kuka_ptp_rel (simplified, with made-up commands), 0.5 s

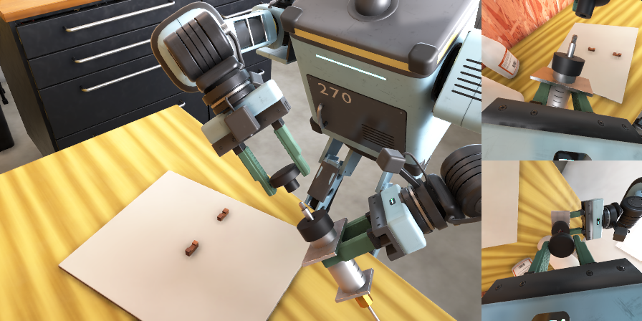R joints 124 -2 -64 49 -72 80 -163, 579 136 259, -4 70 -71, -61 55 58, 44. L joints -37 117 69 111 104 -34 151, 577 219 170, 56 -59 -58, -83 -43 -37, 38. Torso joints 413. Base. Camera 947 381 648, -58 -51 -63, -66 75 -1

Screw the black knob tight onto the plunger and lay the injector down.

R: PTP_REL {A1 -0.39, A2 -0.66, A3 -0.30, A4 -0.55, A5 -0.25, A6 -0.54, A7 -0.31}
R: GRIP(40.0)
L: PTP_REL {A1 -0.04, A2 -0.04, A3 0.02, A4 -0.03, A5 0.08, A6 0.00, A7 -0.12}
L: GRIP(28.3)
